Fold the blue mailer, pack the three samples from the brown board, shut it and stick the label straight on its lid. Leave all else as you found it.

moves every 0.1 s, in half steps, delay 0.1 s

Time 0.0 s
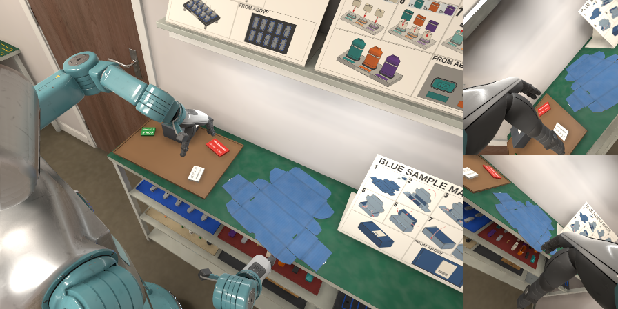C548 R520695313500600500565500576096t515488623i521606624m504606625e485666227 L479651396500600500434500424096t515512623i521394624m504394625e404611421

hold
B502496499
B509487496
B517476492
B524465488
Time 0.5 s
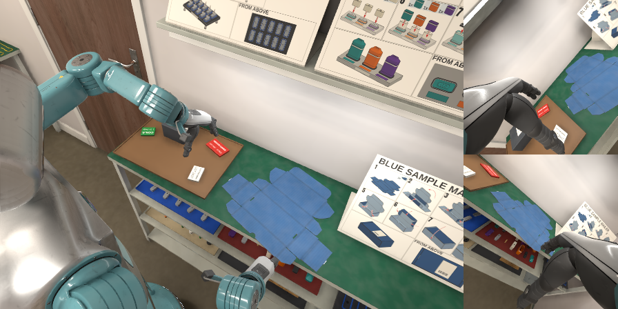C548 R524694311500600500566500575096t515488623i521606624m504606625e487666226 L483650395500600500434500425096t515512623i521394624m504394625e407611420

B529457485
B531453484
B531454485
B529457486
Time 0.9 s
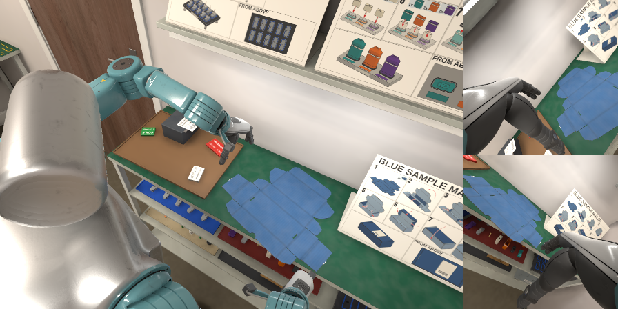C548 R548695302500600500569500572096t515488623i521606624m504606625e505666219 L512651388500600500430500428096t515512623i521394624m504394625e434611417

B524464488
B518473491
B510484494
hold
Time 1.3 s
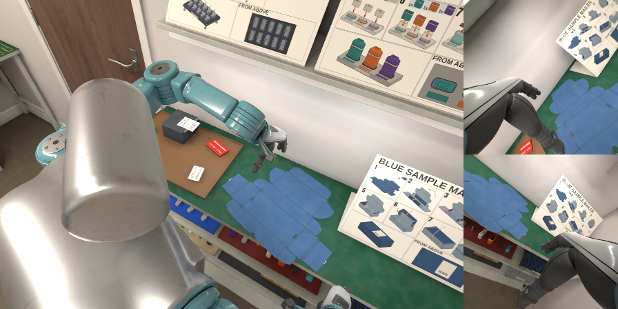C548 R566695295500600500572500570096t515488623i521606624m504606625e522666213 L532651382500600500428500431096t515512623i521394624m504394625e458611413

hold
hold
hold
hold
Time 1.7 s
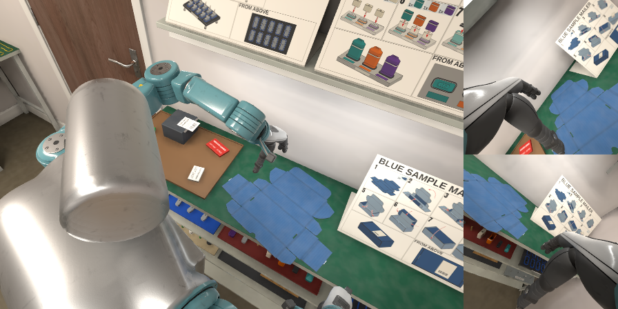C548 R565695295500600500572500569096t515488623i521606624m504606625e523666212 L532651382500600500428500431096t515512623i521394624m504394625e459611413

hold
hold
hold
hold
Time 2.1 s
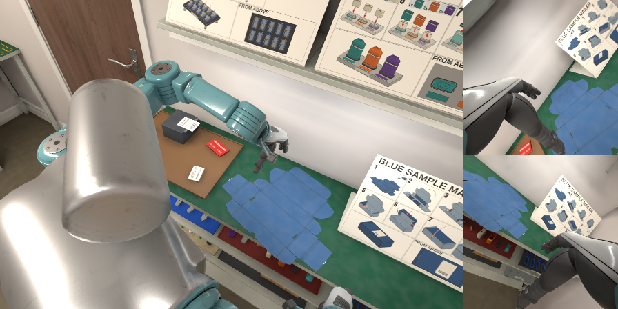C548 R565695295500600500572500569096t515488623i521606624m504606625e523666212 L532651382500600500428500431096t515512623i521394624m504394625e459611413

hold
Li499500500m500513500
Li497500500m500539491
Li495500500m501557468
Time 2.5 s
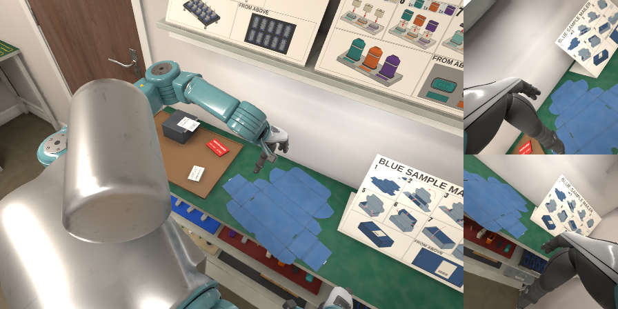C548 R565695295500600500572500569096t515488623i521606624m504606625e523666212 L532651382500600500428500431096t515512623i521394624m504401625e459611413

Li495500500m502547453
Lm502524459
hold
hold
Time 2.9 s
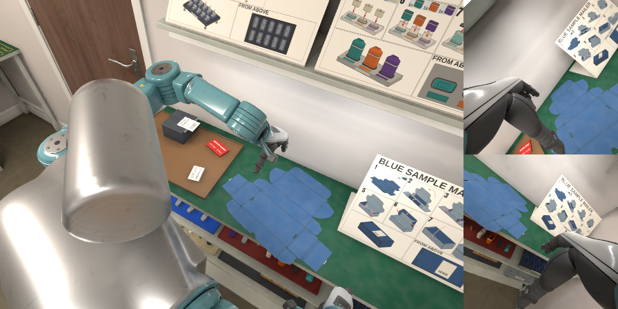C548 R565695295500600500572500569096t515488623i521606624m504606625e523666212 L532651382500600500428500431072t515512623i515395624m506456578e459611413

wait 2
Ri499500500m500493500
Ri497500500m500467494
Ri495500500m501444473
Ri495500500m502448456
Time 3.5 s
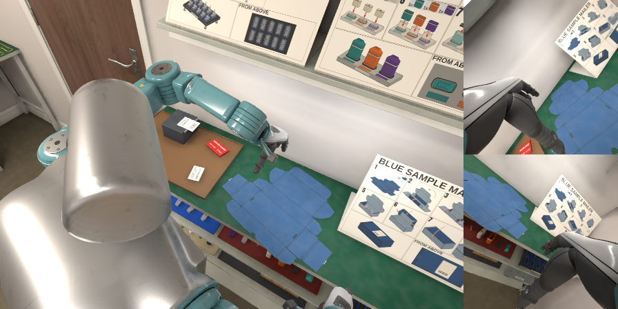C548 R565695295500600500572500569096t515488623i520606624m504596625e523666212 L532651382500600500428500431072t515512623i515395624m506456575e459611413

Rm502471460
Rm501491477
Rm500497491
Rm500499494
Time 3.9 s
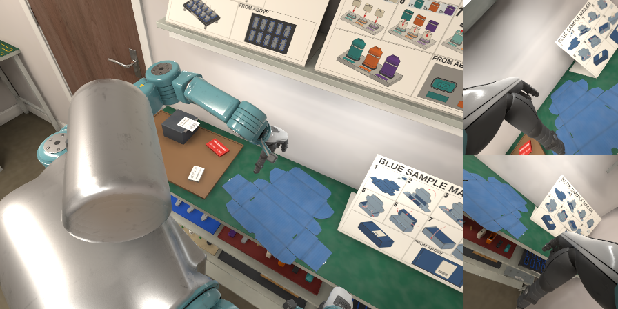C548 R565695295500600500572500569072t515488623i515605624m506544580e523666212 L532651382500600500428500431072t515512623i515395624m506456575e459611413

hold
hold
R515486521499486496500 L506518521499502502500t500499501i500506502
R531472544499470489500 L514540546499504502500t500493502i500513502
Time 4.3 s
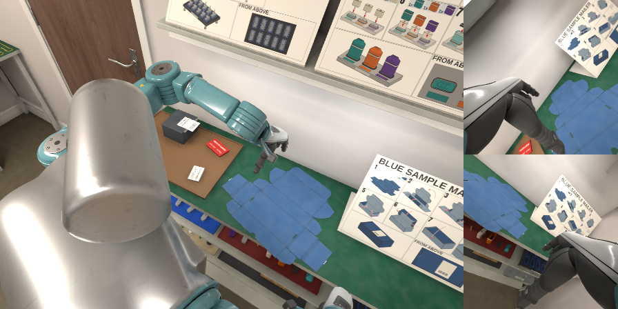C548 R565695295500600500572500569072t515488623i515605624m506543574e523666212 L532651382500600500428500431072t515512623i515395624m506456575e459611413

R536460575501454484500 L520560568498508501500t500489501i500516498
R528456596501446482500 L523570578497510503500t500488501i500512496
R506460606500442479500e590474564 L525576585497510503500t500490499i500509489
R486468611500440479500e569502579 L528576583497510503500t500492495i501510484
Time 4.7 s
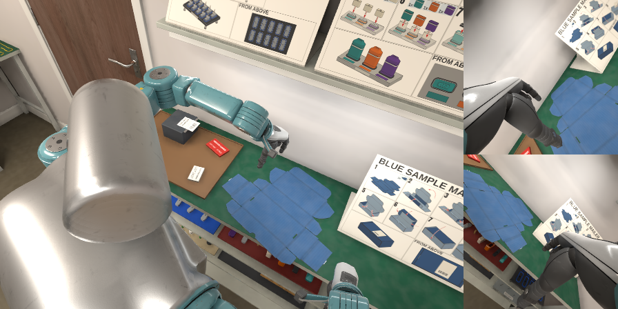C548 R572688309510599501548494588072t515488623i515605624m506543574e541659219 L536662394497600499425497434053t515502625i515412623m506456575e455618416

R465480613502440480500e549524589 L528578583498510501500t500490489i500504492
R451490611502440480500e534534596 L528580581498508501500t500488483i500504492
R439500607502440480500e520538595 L531580580498508501500t501488494i500505498m500500499
R434510604502440480500e512534595 L534580577497510503500t499502501i500502497
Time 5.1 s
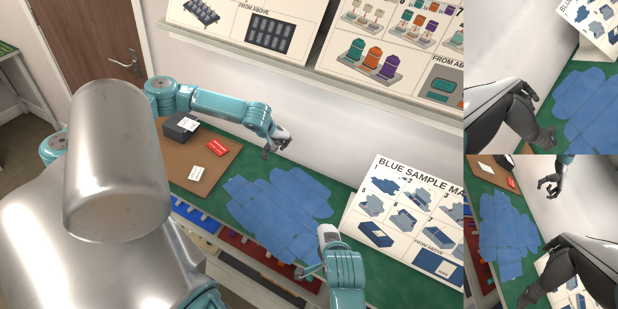C548 R567683332524597507505491599072t515488623i515605624m506543574e553662237 L542679412494600496420493440036t516489615i516420611m506456575e454627417

R433520599502440480500e505530589 L537582571497510503500t500499496
R434530595502440480500e500526585 L539582566498510501500t500501495
R437544592502440480500e493522581 L534566548500508500500
R446554584501442482500e491518574 L524544526t500500498
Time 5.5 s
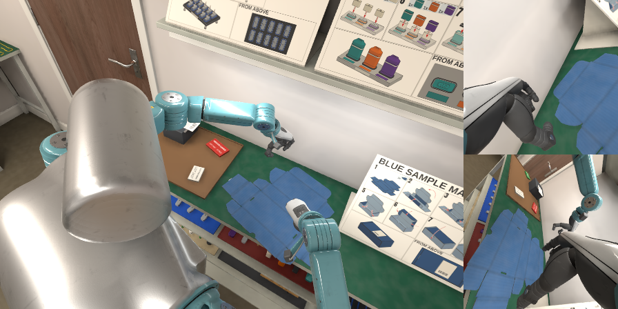C548 R554687354532592520461494592072t515488623i515605624m506543574e554669257 L549696427491599494417489446031t516485610i516422608m506456574e461635410

R462550564502454486500 L514522510501502498500
R482538541501470490500
R492520519502484494500 Lt500500499
hold
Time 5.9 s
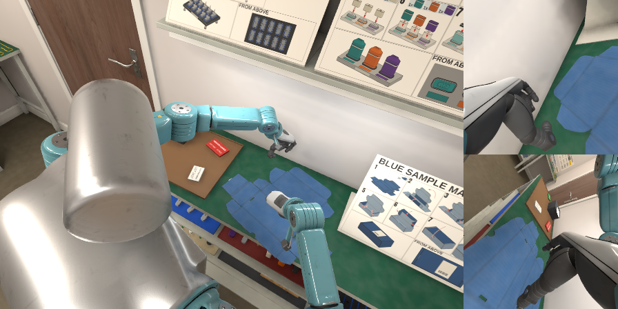C548 R546697369534589531433500574072t515488623i515605624m506543574e553671269 L552702431491599494415489448031t516485608i516422608m506456574e467638404

R500502500
hold
hold
R500502500 L500502500
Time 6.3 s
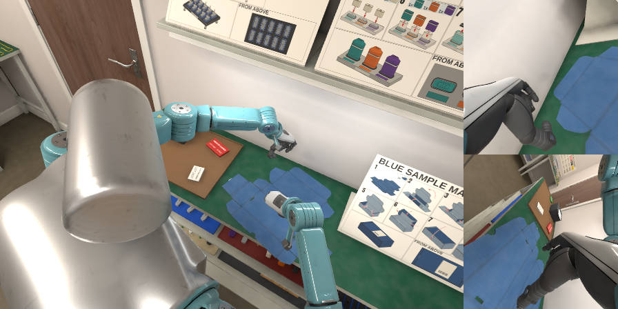C548 R546698369534588533431500572072t515488623i515605624m506543574e553671270 L553702431491599494415490448031t516485607i516422608m506456574e467638404

R500512500e506506500 L501512498e501526498
R500530500498500501500e513520500 L501532498499500502500e498558499
R502546501e515534500 L500548500e498580501
R500554500e513540498 L501554502e498584501
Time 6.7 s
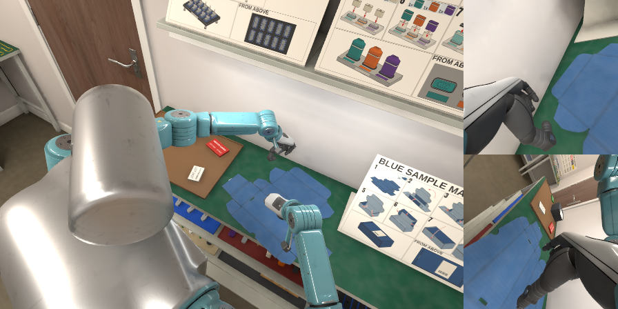C548 R546702369534589532431500572072t515488623i515605624m506543574e554673270 L552707430491599494415489448031t516485607i516422608m506456574e466644404

R500552500e511540497 L501552502e498580499
R500544500e513538500 L500544500e498576501
R500532500e515534500 L500532500e495572503
R500516500e516524501 L500516500e498560501
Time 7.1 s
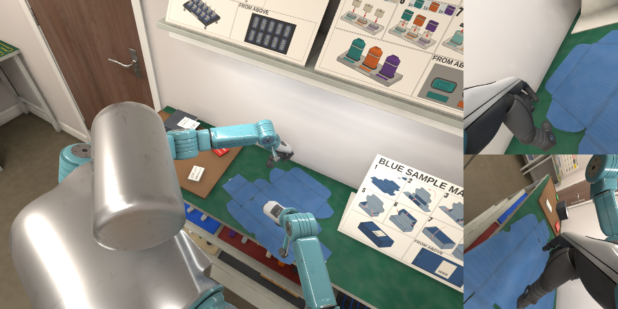C548 R546713369534589532431500572072t515488623i515605624m506543574e557682269 L553717431491599494415489448031t516485607i516422608m506456574e466661404

Re510508501 L500502500e499532498
Le499508496
hold
R498502499500500500500 L500504500500500500500
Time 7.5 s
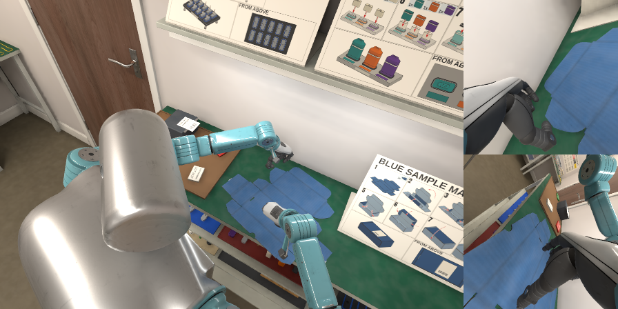C548 R546713369534589532431500572072t515488623i515605624m506543574e559685270 L553718431491599494415489448031t516485607i516422608m506456574e466669404

hold
hold
hold
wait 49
R500530500502500499500 L500508500
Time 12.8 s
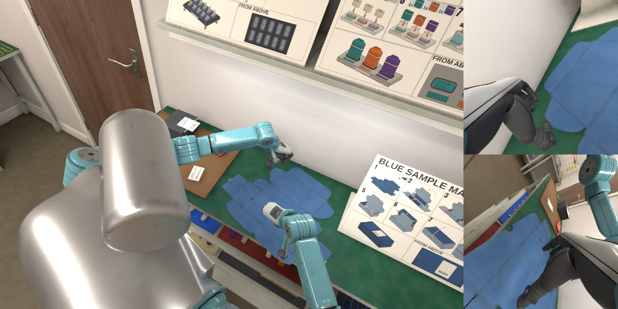C548 R546714369534589532431500572072t515488623i515605624m506543574e559685270 L553718431491599494415489448031t516485607i516422608m506456574e466669404

R501554498 L500516500
R501550498 L500520500
R501530498 L500520500
R500522500 L500520500
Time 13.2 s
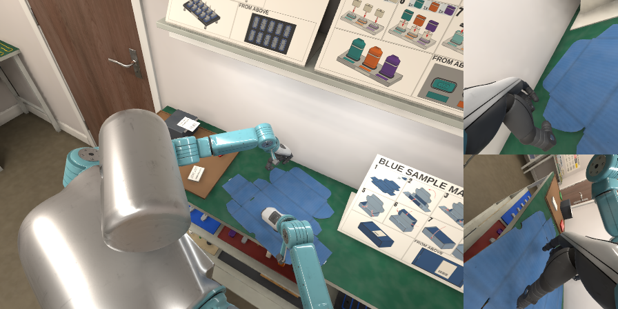C548 R546721369534588533431500572072t515488623i515605624m506543574e557687268 L553721431491599494415489448031t516485607i516422608m506456574e466670403

R500520500 L501518498501500498500
L501512498
hold
hold
